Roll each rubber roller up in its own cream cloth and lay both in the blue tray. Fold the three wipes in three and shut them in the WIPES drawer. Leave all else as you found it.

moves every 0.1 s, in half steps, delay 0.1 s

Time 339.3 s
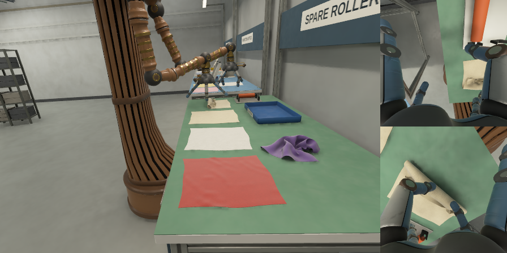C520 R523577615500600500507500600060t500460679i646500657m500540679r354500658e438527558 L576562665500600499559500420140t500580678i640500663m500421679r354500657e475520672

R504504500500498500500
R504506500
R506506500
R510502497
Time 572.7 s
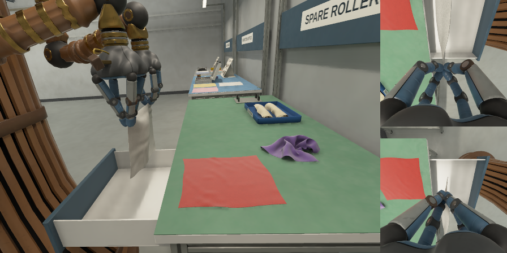C520 R458536373500600496432503573006t500494682i506507682m502520674r492505683e361489345 L458537433500600505427503432006t500514677i512499676m500489675r494501672e363489466

hold
hold
hold
hold
hold
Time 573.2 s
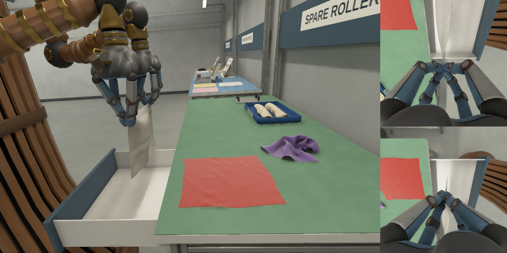C520 R458536373500600496432503573006t500494682i506507682m502520674r492505683e361489345 L458537433500600505427503432006t500514677i512499676m500489675r494502672e363489466

hold
hold
hold
hold
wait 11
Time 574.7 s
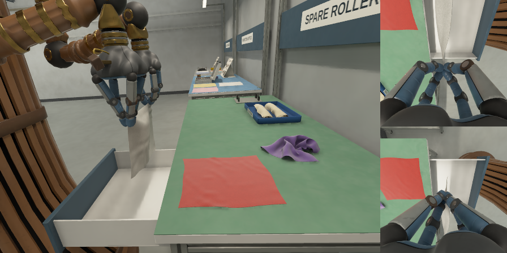C520 R458536373500600496432503573006t500494682i506507682m502520674r492505683e361489345 L458537433500600505427503432006t500514677i512499676m500489675r494502672e363489466

hold
hold
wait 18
R498504500 L498504502
R500508500 L500508502
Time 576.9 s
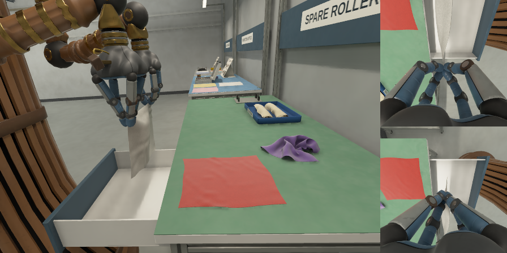C520 R458536373500600496432503573006t500494682i506507682m502520674r492505683e361489345 L458537433500600505427503432006t500514677i512499676m500489675r494501672e363489466

R500512502 L500512502
R500514502 L500514502
R500516502 L500518502
R500518502 L500518502
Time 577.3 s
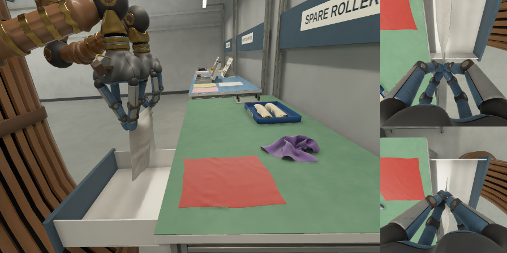C520 R458539374500600496432503573006t500494682i506507682m502520674r492505683e361489345 L459540433500600505427503432006t500514677i512499676m500489675r494501672e363489466

R502522504 L500520502
R502524504 L502524502
R502526502 L502528502
R500528502 L502528502
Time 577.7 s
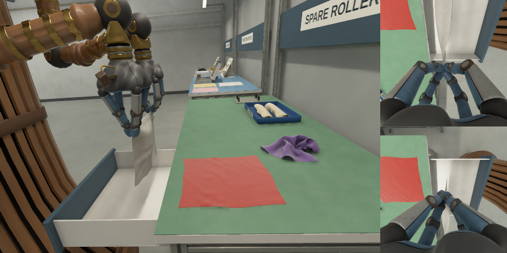C520 R459545374500600496432503573006t500494682i506507682m502520674r492505683e361489345 L459546433500600505427503432006t500514677i512499676m500489675r494501672e363489466

R500530502 L500530502
R500530502 L500530502
R500530502 L500530502500500498500
R500530502 L500530502
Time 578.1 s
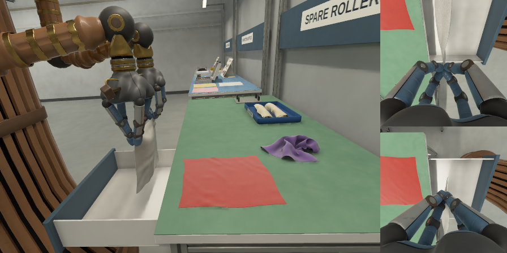C520 R459552374500600496432503573006t500494682i506507682m502520674r492505683e361489345 L460552434500600505427503432006t500514677i512499676m500489675r494501672e362489466

R500530502 L500532502
R500530502500498498500 L500532502
R500532502 L498530500
R498532500 L498530500
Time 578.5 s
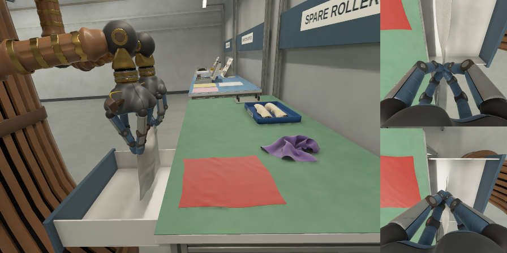C520 R460559375500600496431503572006t500494682i506507682m502520674r492505683e361489345 L461560434500600505427503432006t500514677i512499676m500489675r494501672e362489466

R496530500 L498532500
R496530500 L498532500
R498532500 L498530500
R498532500 L498532500
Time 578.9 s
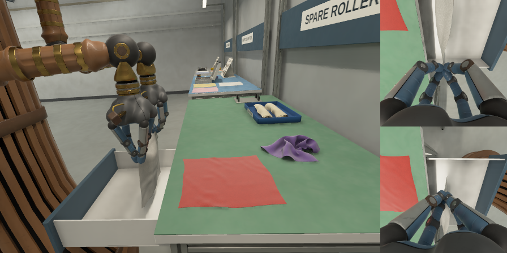C520 R460566375500600496431503572006t500494682i506507682m502520674r492505683e361489345 L460567434500600505427503432006t500514677i512499676m500489675r494501672e363489466

R498532500 L496532500
R496532500 L496532500
R496530500 L496530500
R496528500 L496528500
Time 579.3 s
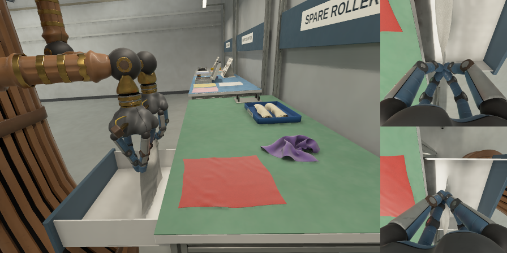C520 R460573375500600496431503572006t500494682i506507682m502520674r492505683e361489345 L460574434500600505427503432006t500514677i512499676m500489675r495501672e363489466

R494526500 L492526500
R488524501 L488526501
R480524501 L482526501
R476524501 L476522501
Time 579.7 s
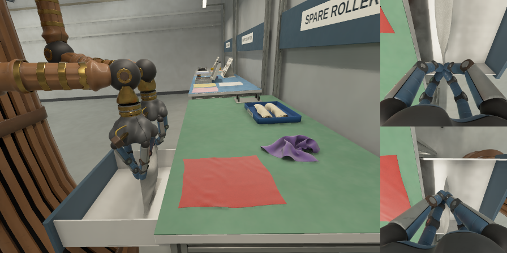C520 R458580375500600496431503572006t500494682i506507682m502520674r492505683e361489345 L459581434500600505427503432006t500514677i512499676m500489675r495501672e363489466

R474524499 L474522501
R474522501 L472524501
R474522501 L474522501
R474522501 L476522503
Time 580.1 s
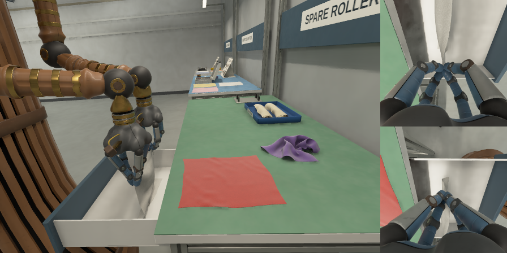C520 R453585375500600496431504572006t500494682i506507682m502520674r492505683e358489344 L453586434500600505427503432006t500514677i512499676m500488675r495501672e359489466

R476522501 L476522503
R476522501 L474522501
R474522501 L474522501
R474522501 L476522501
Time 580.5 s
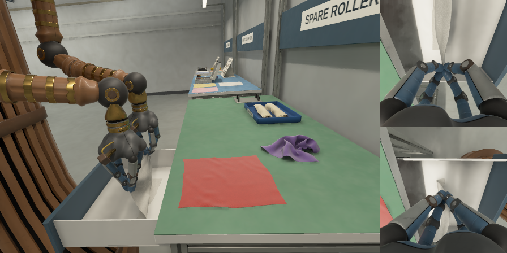C520 R448590375500600495431504572006t500494682i506507682m502520674r492505683e355489342 L448591435500600505427503432006t500514677i512499676m500488675r495501672e356489467

R476520501 L476520501
R476520501 L476520501
R478518501 L476520501
R480518501 L480518501
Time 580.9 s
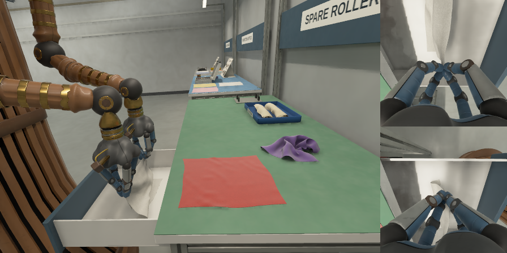C520 R443595375500600496431504572006t500494682i506507682m502520674r492505683e353489341 L444596435500600505427503432006t500514677i512499676m500488675r495502672e353488467

R482516501 L482514501
R482514501 L482512501
R484510501 L484512501
R486510501 L486510501
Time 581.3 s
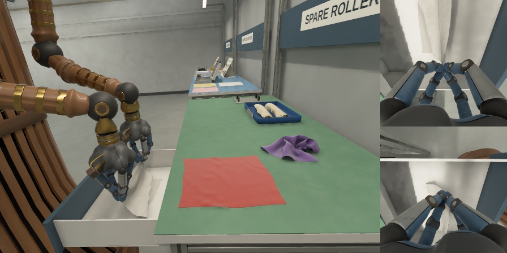C520 R439599375500600496431503572006t500494682i506507682m502520674r492505683e351488340 L440600435500600505427503432006t500514677i512499676m500488675r495502672e350488467

R490508501 L488508501
R492506500 L492506500
L496504500
R496500500
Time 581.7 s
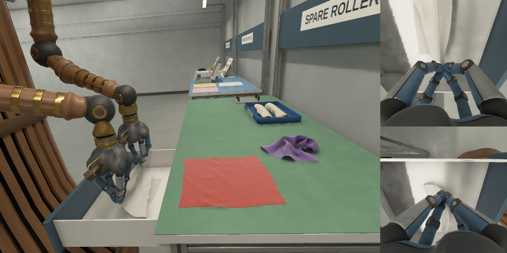C520 R437600375500600496431503572006t500494682i506507682m502520674r492505683e350488339 L438601435500600505427503432006t500514677i512499676m500488675r495502672e349488467

hold
hold
hold
hold
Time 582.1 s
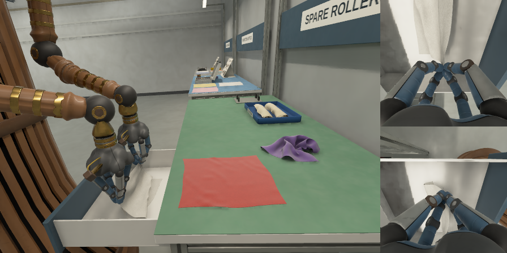C520 R437601375500600496431503572006t500494682i506507682m502520674r492505683e350488339 L438602435500600505427503432006t500514677i512499676m500488675r495502672e349488467

hold
hold
hold
hold
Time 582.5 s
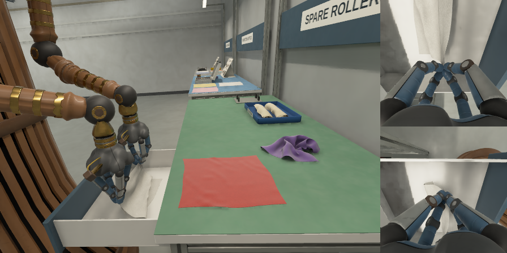C520 R437600375500600496431503572006t500494682i506507682m502520674r492505683e350488339 L438602435500600505427503432006t500514677i512499676m500488675r495501672e349488467

hold
hold
hold
hold
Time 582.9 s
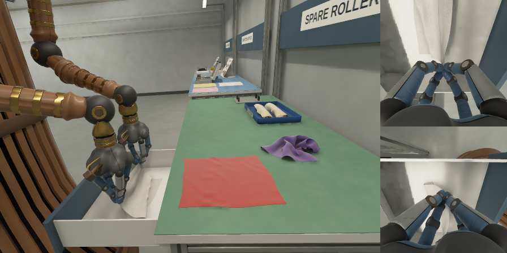C520 R437600375500600496431503572006t500494682i506507682m502520674r492505683e350488339 L438602435500600505427503432006t500514677i512499676m500488675r495502672e349488467

hold
hold
hold
hold
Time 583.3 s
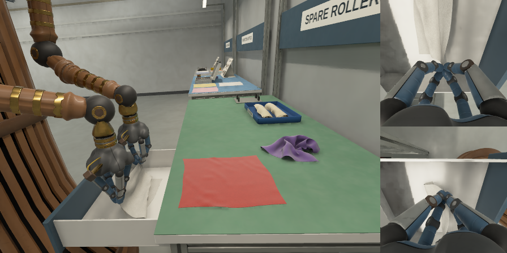C520 R437600375500600496431503572006t500494682i506507682m502520674r492505683e350488339 L438602435500600505427503432006t500514677i512499676m500488675r495502672e349488467

hold
hold
hold
hold
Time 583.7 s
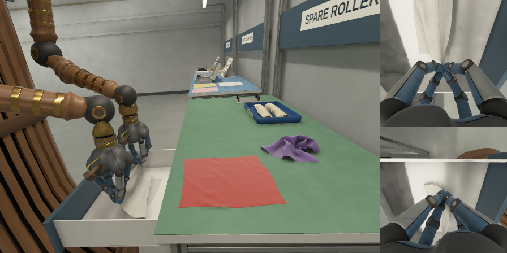C520 R437600375500600496431503572006t500494682i506507682m502520674r492505683e350488339 L438602435500600505427503432006t500514677i512499676m500488675r495502672e349488467

hold
hold
hold
hold
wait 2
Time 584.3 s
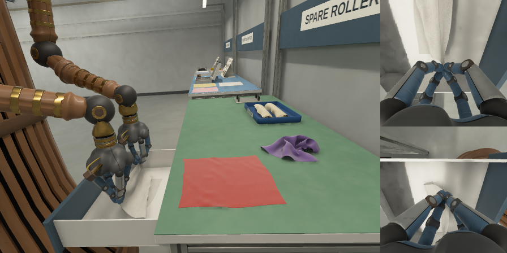C520 R437600375500600496431503572006t500494682i506507682m502520674r492505683e350488339 L438602435500600505427503432006t500514677i512499676m500488675r495502672e349488467

hold
hold
hold
hold
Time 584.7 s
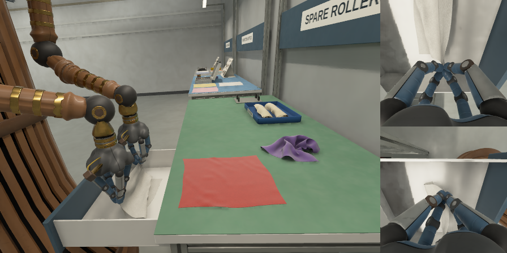C520 R437600375500600496431503572006t500494682i506507682m502520674r492505683e350488339 L438602435500600505427503432006t500514677i512499676m500488675r495502672e349488467

hold
hold
hold
hold
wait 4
